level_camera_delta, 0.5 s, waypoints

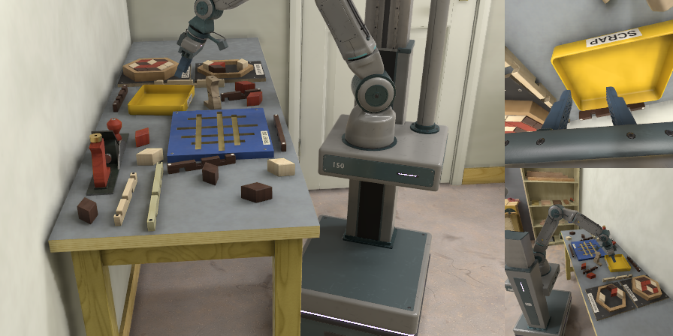R -233 551 1791, -44 89 10, -22 0 -98, 46. Base. Camera 648, -1 45 89, 100 2 0

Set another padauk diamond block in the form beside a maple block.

R453500296500437501500 B500500500
